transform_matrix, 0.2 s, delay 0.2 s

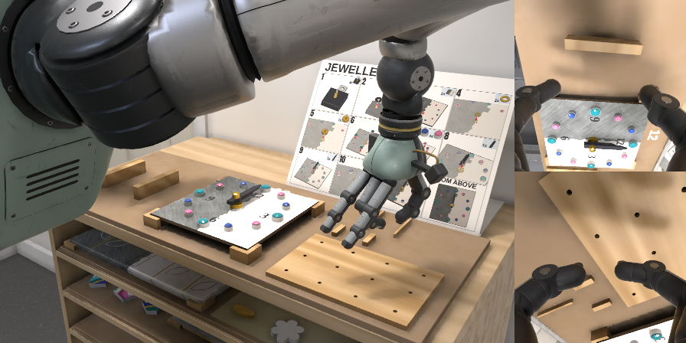R 489 -310 92, 0 1 -100, -90 43 0, 23, tips 0 -21 129, 23 98 134, 0 19 131, -23 103 129. L 497 222 164, 0 0 -100, 100 0 0, 70, tips 0 45 144, 23 -102 129, 0 -43 145, -23 -102 129. Base. Camera -210 -577 465, 75 56 -36, 59 -80 -1
right matrix: -0.434 -0.901 0.004 0.489 -0.901 0.434 0.008 -0.310 -0.009 0.000 -1.000 0.092; gripper: 0.023; thumb: 0.000 -0.021 0.129; index: 0.023 0.098 0.134; middle: 0.000 0.019 0.131; ring: -0.023 0.103 0.129
left matrix: 0.001 1.000 -0.001 0.497 1.000 -0.001 -0.003 0.222 -0.003 -0.001 -1.000 0.164; gripper: 0.070; thumb: 0.000 0.045 0.144; index: 0.023 -0.102 0.129; middle: 0.000 -0.043 0.145; ring: -0.023 -0.102 0.129
base: 0.000 0.000 0.000

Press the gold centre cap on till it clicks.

done
